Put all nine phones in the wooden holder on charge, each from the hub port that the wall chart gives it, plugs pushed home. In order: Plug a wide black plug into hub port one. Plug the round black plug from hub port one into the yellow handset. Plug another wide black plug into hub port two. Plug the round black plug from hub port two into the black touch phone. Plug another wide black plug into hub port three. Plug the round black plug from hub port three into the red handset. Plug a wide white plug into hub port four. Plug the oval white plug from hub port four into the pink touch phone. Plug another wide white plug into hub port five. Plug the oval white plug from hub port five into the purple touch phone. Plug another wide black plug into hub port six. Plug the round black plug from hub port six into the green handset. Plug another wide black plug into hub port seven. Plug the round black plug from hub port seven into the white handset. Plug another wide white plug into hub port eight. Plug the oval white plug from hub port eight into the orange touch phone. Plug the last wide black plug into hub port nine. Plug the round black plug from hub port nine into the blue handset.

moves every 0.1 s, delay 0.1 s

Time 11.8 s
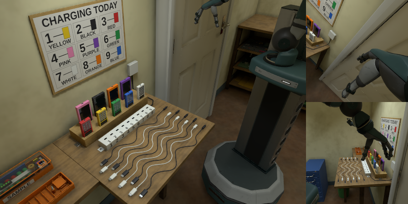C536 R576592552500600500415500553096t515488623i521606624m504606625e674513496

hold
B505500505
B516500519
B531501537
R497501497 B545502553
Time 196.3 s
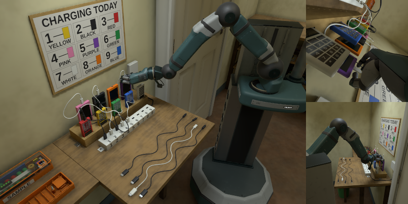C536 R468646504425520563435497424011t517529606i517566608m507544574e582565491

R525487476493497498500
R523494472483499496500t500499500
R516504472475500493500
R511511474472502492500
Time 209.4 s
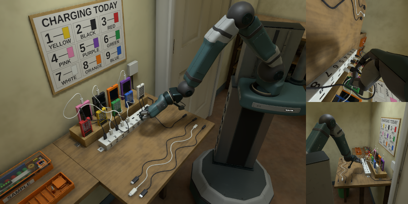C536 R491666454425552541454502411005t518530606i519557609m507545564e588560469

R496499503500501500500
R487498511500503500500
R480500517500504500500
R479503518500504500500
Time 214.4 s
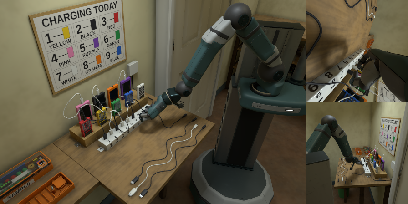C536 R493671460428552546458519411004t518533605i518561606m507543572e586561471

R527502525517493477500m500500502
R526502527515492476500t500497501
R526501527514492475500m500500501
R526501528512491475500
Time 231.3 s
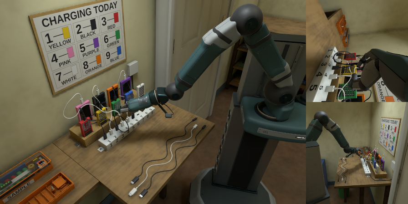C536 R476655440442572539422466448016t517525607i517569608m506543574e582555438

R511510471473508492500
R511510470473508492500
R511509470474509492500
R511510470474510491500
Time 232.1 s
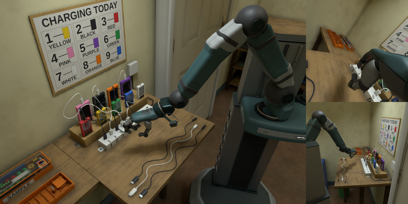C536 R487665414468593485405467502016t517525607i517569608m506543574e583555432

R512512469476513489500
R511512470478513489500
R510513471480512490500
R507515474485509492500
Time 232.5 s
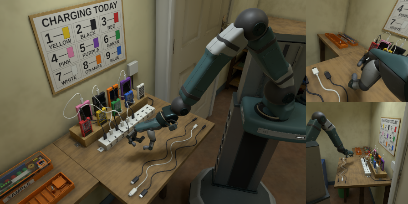C536 R492669400477588459405487527016t517525607i517569608m506543574e582556428

R503517478491504495500
R500515485496501497500
R499513489
R499508494
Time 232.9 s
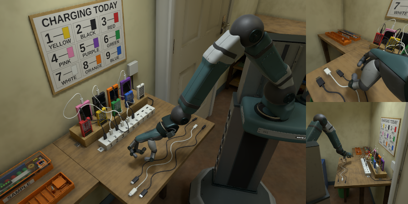C536 R493675393480585451406497534016t517525607i517569608m506543574e578560424

hold
R500500499500500501500
hold
R500500500
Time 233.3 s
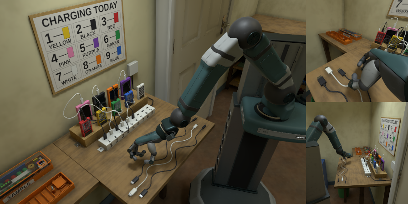C536 R493677391480584450406497533016t517525607i517569608m506543574e577561423

hold
R498506493499500500500
R495514483498499499500
R494519478497499499500
R494518479497499499500
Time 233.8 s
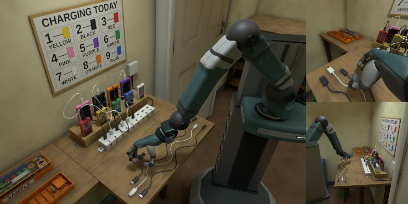C536 R492680388481584449406498533016t517525607i517569608m506543574e574564421

R496515483498499500500
R497512487499499500500
R497509491
R498507494
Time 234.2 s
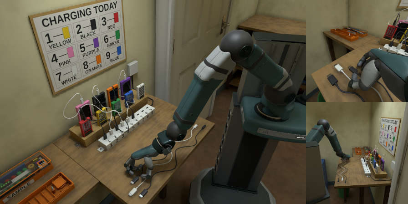C536 R490687380482582446405500531016t517525607i517569608m506543574e570570417

R499506497500500500500
R500505499
R501504500
R501503500500500500500
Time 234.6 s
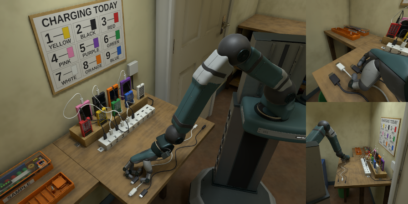C536 R489689379483582445405500531016t517525607i517569608m506543574e568572416

hold
Rt499499500i500501500
Rt499502500i500498500
Rt500505500i501495500
hold
Ri500495500
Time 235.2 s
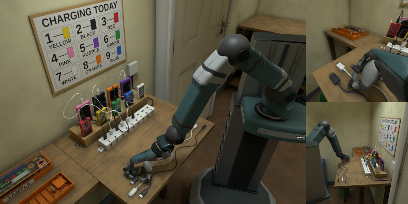C536 R489689379482582445405500531013t518526606i518566608m506543574e568572416

Ri500495500
Ri500495500
Rt499497500i500495500
Ri501495500
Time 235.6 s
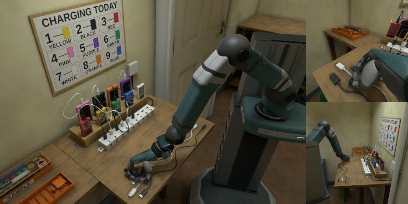C536 R489689379482582445405500531008t518529606i518561608m506543574e568572416

Ri501495500
Ri500495500
R501502500i500495500
Rt499502500i500499499
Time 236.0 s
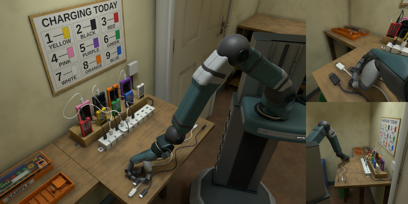C536 R489689379482582445405500531008t518527606i519556608m506543574e568572416

Rt500506499i501496498m500500497
Rt500509498i501494496
Rt500508497i501493496m500500497
Rt500508497i502491496m500500497
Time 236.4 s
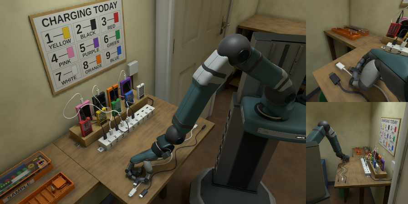C536 R489689379482582445405500531005t518530607i518556608m506544572e568572416

Ri502490495m500500497
Rt500507496i502489495m500500497
hold
Rt500508495m500500497
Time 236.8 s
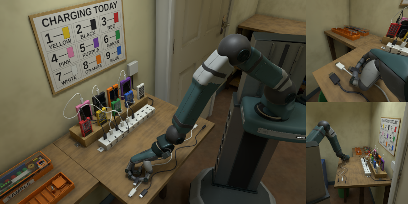C536 R489689379482582445405500531004t518532607i519557609m506544568e568572416

hold
hold
R500500500t500508496i502488494m500500497
R500494500
R500486500t500507496m500501498
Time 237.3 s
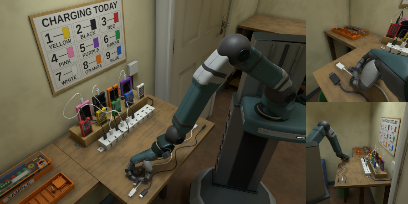C536 R489689379482582445405500531003t518532607i518557610m506544565e569572416

R500479500t500505497i502490495m500501499
R500477502504497502500t500503498i502492496
R499478506509492505500
R499483510514488508500t500503497m500500501
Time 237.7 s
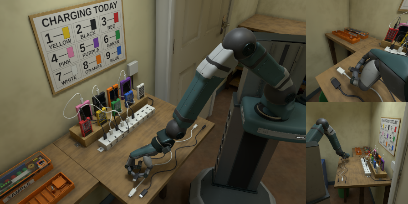C536 R489681379482583447404498529004t518532608i518557610m506545563e572567417

R499488512518485510500
R498492513520484510500
R498493514521484510500
R499493514521484511500
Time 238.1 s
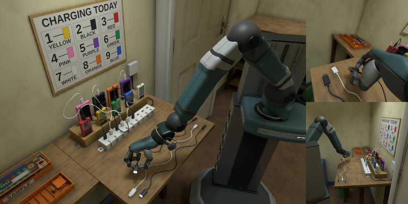C536 R489676385480591465402481507004t518532607i519557610m506545564e576563420

R500493514522484511500
R499494513522484510500
R499494513522485510500
R500494514522485510500
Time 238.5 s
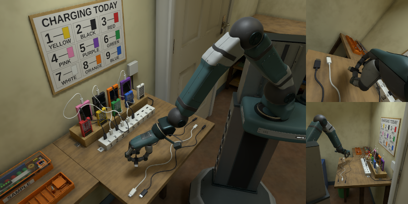C536 R488673391471595489408469476004t518532607i519557610m506545564e577561422

R500494514522485511500
R499495514523486511500
R500496514523486510500
R500495514523487510500
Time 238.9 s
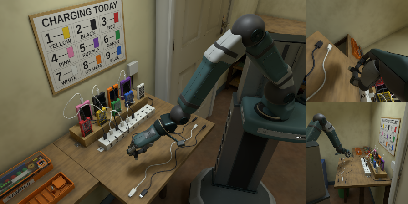C536 R487671398456589511421468447004t518532607i519557610m506545564e579559424

R500495515524487510500
R500496515524487510500
R499496515524488510500
R499497515523489509500
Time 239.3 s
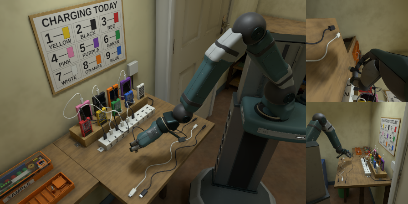C536 R486668405440574530438480424004t518532607i519557610m506545564e580558425

R500497513520491508500
R500497510516493506500
R500498508512495505500
R500499505507497503500
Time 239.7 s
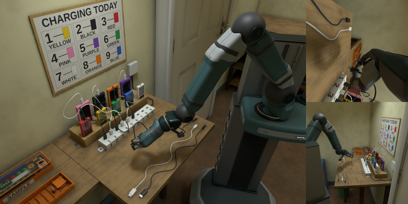C536 R486666410427556539451497413004t518532607i519557610m506545564e580558426

R500500503503499501500
hold
hold
hold
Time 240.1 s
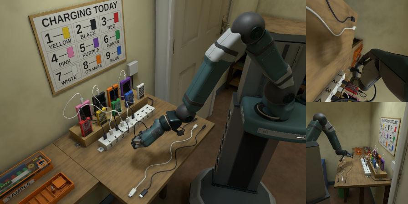C536 R486666411425551541453502412004t518532607i519557610m506545564e579558426

hold
B495500500
B484500500
B469500500
R500499502 B456500500
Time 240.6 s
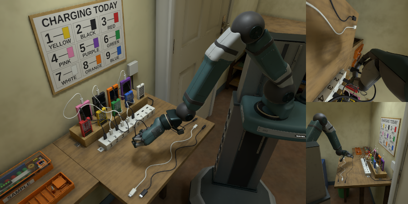C536 R487666415425551541453502412004t518532607i519557610m506545564e580558429

B446500499
B440500499
Rt501503498 B438500499
B440500499
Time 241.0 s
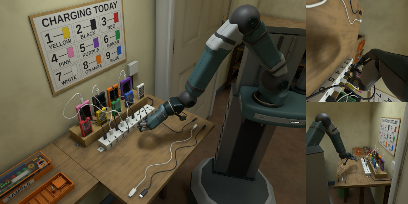C536 R492666438425552541453502412004t518532607i519557610m506545564e585558450

B446500499
B456500500
B469500500
B484500500
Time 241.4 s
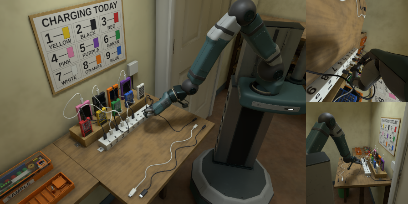C536 R496666459425552541453502412004t519532608i519557610m506545564e590558472

Rt500504497i501491495
hold
hold
hold
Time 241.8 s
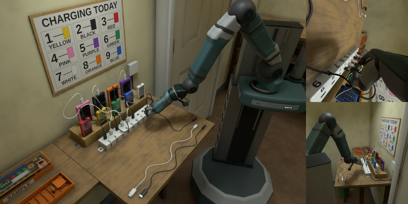C536 R497666461425552541453502412004t518532608i519557610m506545564e591558476

R486498508500502500500
R473498515500504500500
R473505517500504500500
R480512514500503500500t500505497
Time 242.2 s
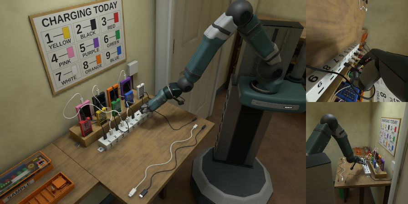C536 R491665464426552543450502413004t518532608i519557610m506545564e589560477

R488514510500502500500t500506496i502490494
R492511507t499504497i501491495
R496506504500501500500t500504497
hold
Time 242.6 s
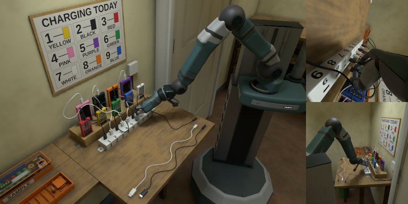C536 R485671469428552546447502415004t518532607i518557610m506545564e583565478

R500500500
hold
hold
R501502498500500501500
R501505497500500502500
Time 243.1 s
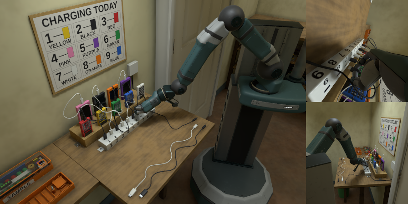C536 R485671469428552546447502415004t518532608i518557610m506545564e582565478

R501506498500500502500
R500506500
R500505500
R500504500500500500500
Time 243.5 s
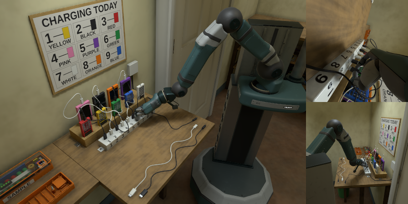C536 R485673469427550546447501415004t518532608i518557610m506545564e581567478

R501504500
R500504500
hold
Rt500505497i502490495
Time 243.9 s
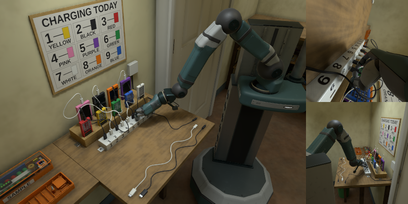C536 R485674469427550546447500415004t518532607i518557610m506545564e580568477

Rt500506496i502489494m500500499
Rt500507496
Rt501510495i503486492
Rt502516491i505481487m500500501
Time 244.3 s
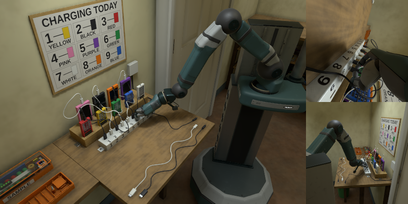C536 R485674469427550546447501415004t517532608i518557610m506545563e580568477

R500502501t503521487i506477483
R500505501i506476482m500501500
R500508501m500500499
R501511501t503521486
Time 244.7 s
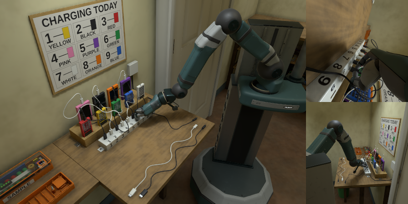C536 R485675469426550546447500415004t517532608i518557610m506545564e580568477

R501512501
R501511502
hold
hold
R501504502t503519488i505478484m500500501
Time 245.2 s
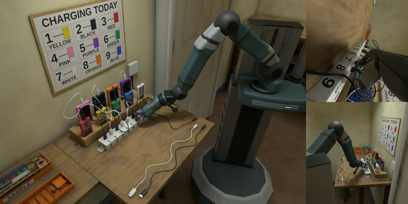C536 R485677469426550546447500415003t517533607i518557611m507545563e579570477

R501501502t502510495i503490491m500499505
Rt501499499i500504496m500501507
Rt500494500i499509497m500499510
R501501501t500493501i498509497
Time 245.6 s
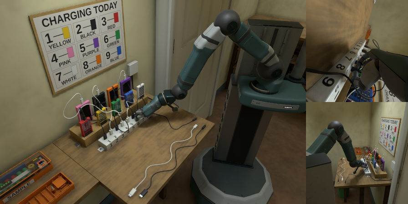C536 R485677469427550546447501415004t518533606i519560608m507544568e579569477

Rt500494501i498507500
Rt500498499i499502500
Rt500500499
R502499499t500502499
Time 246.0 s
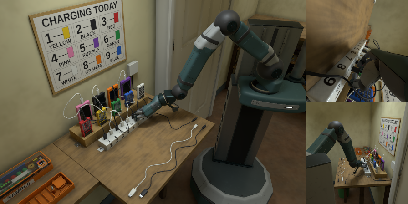C536 R485677469427550546447501415014t518527607i517567607m506543574e579569477

R511493491500498500500t500504498i500497499m500500499
R523487485501496499500t500502500i500498500m499500500
R532485491506495493500t500504499i501496499m500500499
R536488503512494486500t500499501i500501501m500500501
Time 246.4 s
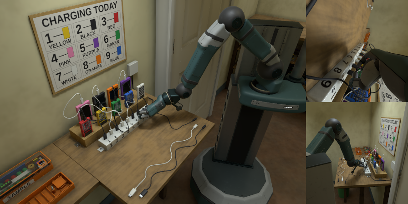C536 R492673465426551544450503413010t518529606i518565607m506543574e582566476

R535494515516494481500t500503499i500496499m500500499
R533499522517493478500t500499501i500501501m500500501
R531501525516493477500
R530501527515492476500
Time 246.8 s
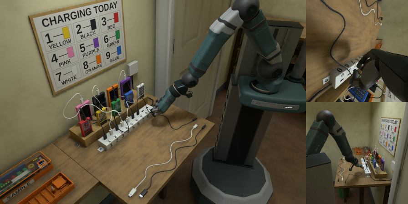C536 R505671471434558549462530413007t518531606i518563607m506543573e594555479

R530502527514491475500t500499500
R530502528513491475500
R531501528511490474500
R531501529509490474500
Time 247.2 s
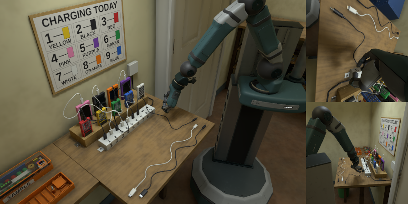C536 R520673483451568554492559419009t518530606i518565608m506543574e600551482

R531501529507490473500
R531501530505490473500
R532502530503489472500
R532502530500490472500
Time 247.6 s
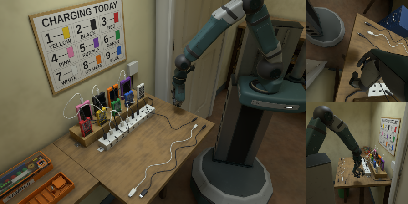C536 R534673494470578555527562427010t518530606i518565608m506543574e600551486

R531502530498491472500
R531502529495492472500
R532503529492493472500
R531503527490494474500
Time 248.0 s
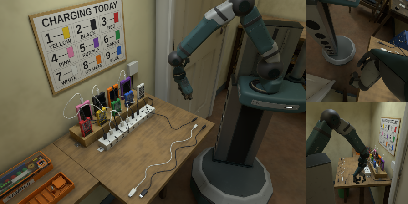C536 R549675507495587548558542430010t518529606i518565608m506543574e595554492

R527502524489496477500
R523502520489497480500
R518502515491499485500
R513502511493500489500
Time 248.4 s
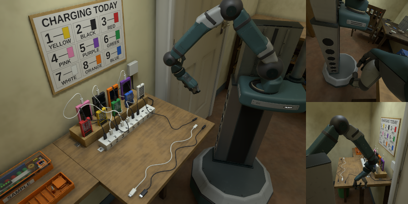C536 R561676517521592534571510430010t518529606i518565608m506543574e587561501

R507501505
R502500501499500498500
hold
R500500499
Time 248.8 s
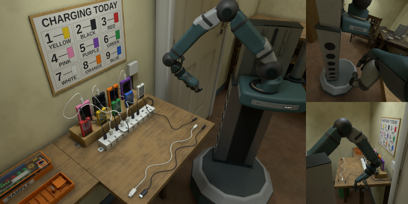C536 R563676519527591530571502430010t518529606i518565608m506543574e585564504

hold
B507500500
B519500500
B533500500
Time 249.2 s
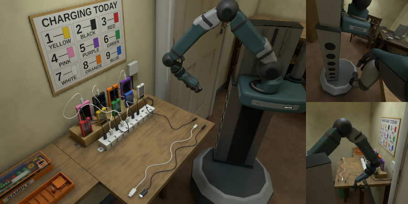C536 R563676517527591530571502430010t518529606i518565608m506543574e585564503

B545500500
B555500500
B561500500
B564500500
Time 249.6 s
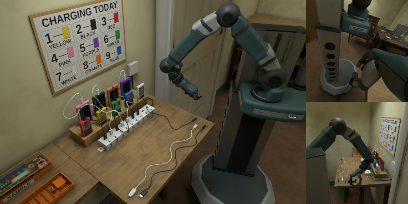C536 R558676497527591530571502430010t518529606i518565608m506543574e581564486

B564500500
B559500500
B553500500
B543500500
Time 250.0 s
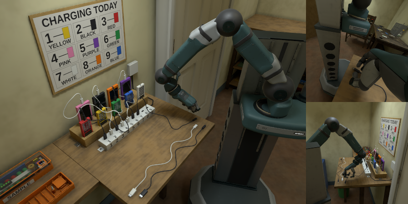C536 R553676475527591530571502430010t518529606i518565608m506543574e575564460

B531500500
B517500500
hold
hold
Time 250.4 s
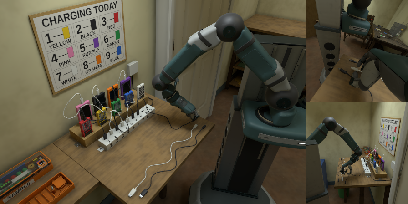C536 R550676461527591531571502430010t518529606i518565608m506543574e572564447

hold
hold
hold
R507512507499501500500
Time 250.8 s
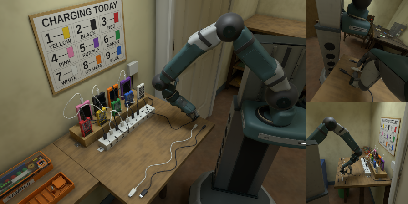C536 R550676461527591530571502430010t518529606i518565608m506543574e572564447

R514524513497503501500
R515526515497503501500
R511521511498503501500
R508516506
